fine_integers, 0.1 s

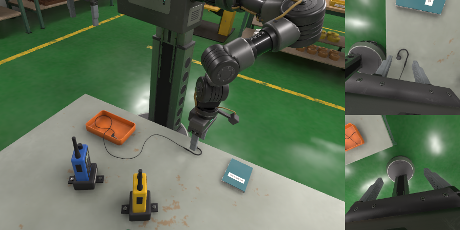R 365 -125 282, 0 0 -100, 0 -100 0, 110. L 438 449 49, 0 0 -100, 100 -1 0, 54. Camera 965 610 599, -68 -35 -64, -53 84 11
36549,-12542,28213,31415,8,-16,11000,43764,44922,4892,22308,22084,33,5441

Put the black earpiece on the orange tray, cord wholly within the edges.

36541,-12561,28219,31417,5,-13,11000,43747,44923,4893,22311,22085,37,5441
